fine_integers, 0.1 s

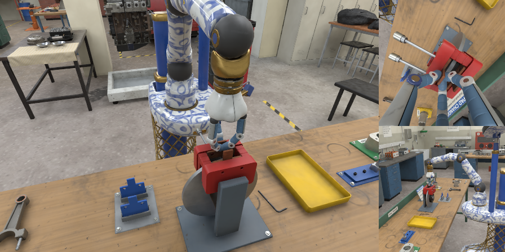R 575 -25 265, 0 0 -100, 100 0 0, 1, tips 0 -9 146, 3 6 145, -7 6 143. Base. Camera 956 -216 608, -79 23 -56, 28 96 -1
57470,-2515,26546,-22228,-22186,81,65,0,-896,14633,296,576,14507,-742,600,14336,0,0,0

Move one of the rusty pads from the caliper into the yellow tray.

57534,-2539,26643,-22241,-22193,62,4346,0,2612,11961,-3023,-1826,10686,2438,-1489,11120,-2,2,0
